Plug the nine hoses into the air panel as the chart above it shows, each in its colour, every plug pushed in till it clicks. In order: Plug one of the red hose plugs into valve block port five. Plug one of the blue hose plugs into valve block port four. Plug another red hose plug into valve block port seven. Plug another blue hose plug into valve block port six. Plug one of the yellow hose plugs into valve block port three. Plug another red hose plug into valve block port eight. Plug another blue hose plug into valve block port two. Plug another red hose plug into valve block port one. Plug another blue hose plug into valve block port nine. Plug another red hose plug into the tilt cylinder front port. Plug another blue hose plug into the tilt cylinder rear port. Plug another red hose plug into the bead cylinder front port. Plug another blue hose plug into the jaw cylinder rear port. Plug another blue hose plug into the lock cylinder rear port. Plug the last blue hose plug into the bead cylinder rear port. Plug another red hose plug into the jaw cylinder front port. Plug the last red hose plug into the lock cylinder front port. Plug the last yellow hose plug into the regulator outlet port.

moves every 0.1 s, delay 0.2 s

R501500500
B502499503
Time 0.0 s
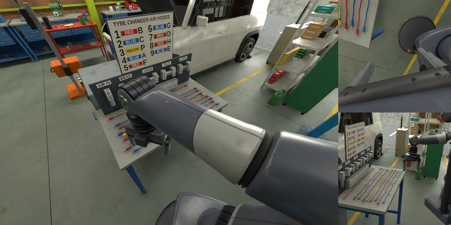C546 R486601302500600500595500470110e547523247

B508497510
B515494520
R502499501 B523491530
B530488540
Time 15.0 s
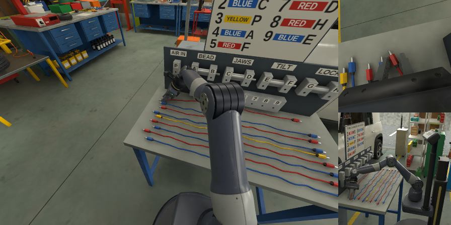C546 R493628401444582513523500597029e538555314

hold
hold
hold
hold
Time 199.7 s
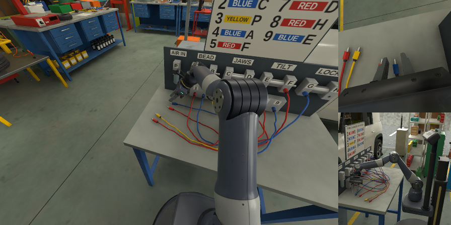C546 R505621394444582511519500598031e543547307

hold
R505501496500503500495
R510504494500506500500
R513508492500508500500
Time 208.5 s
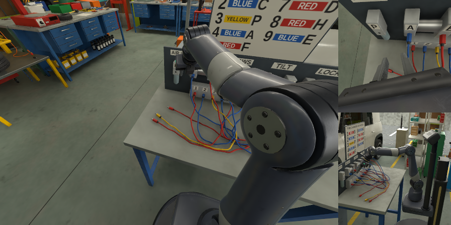C546 R522578390498582557600500505032e542528274

R486503492500482500500
R486503492500482500500
R485503492500482501500
R485507492500482501500
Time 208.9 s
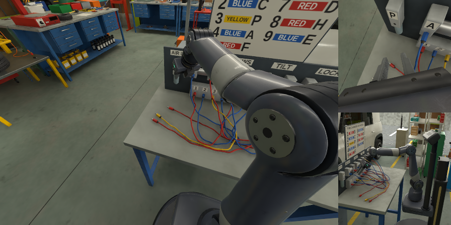C546 R516580386483582555595499531032e543527272

R486514492500482500500
R488524493500485500500
R491533495500490500500
R495538496500494500500
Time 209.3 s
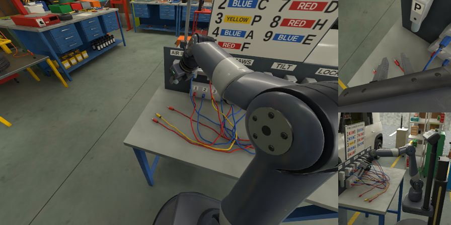C546 R508585383467582547581499558032e543528273

R497537498
R499535499500499501500
R500536499
R500535499500500500500
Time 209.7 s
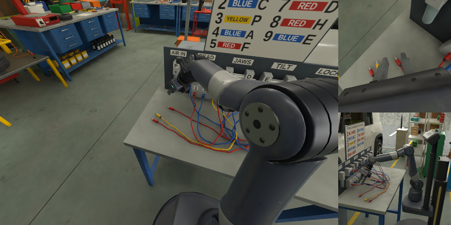C546 R506599382464582544577499564032e542529276

R499534498
R499529498
R500520499
R501511499
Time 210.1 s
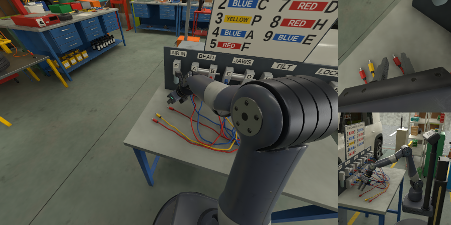C546 R506617381463582544577499564032e541531281

R501504499
hold
hold
hold
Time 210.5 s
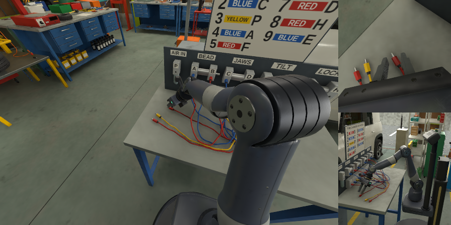C546 R506621381463582544577499564032e541532283

R500503499
R500508499
R501512499
R501513499
R501511499
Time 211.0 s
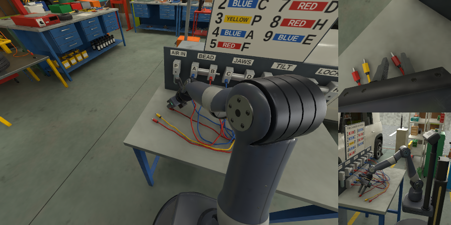C546 R506624381463582544577500564032e541532284

R501508499500501500500
R501504499
hold
hold
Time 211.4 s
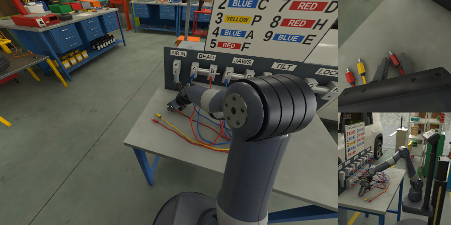C546 R506628381464582544577499564032e540533286

R501499499500500500467
hold
hold
hold
R500501500
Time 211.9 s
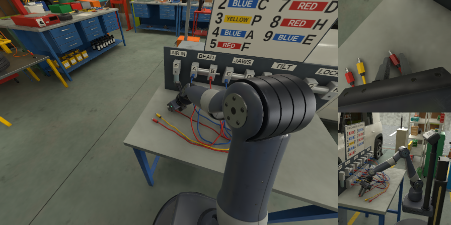C546 R506628381464582544577499564025e540533286

hold
R500499499
R499496497
R499494497
hold
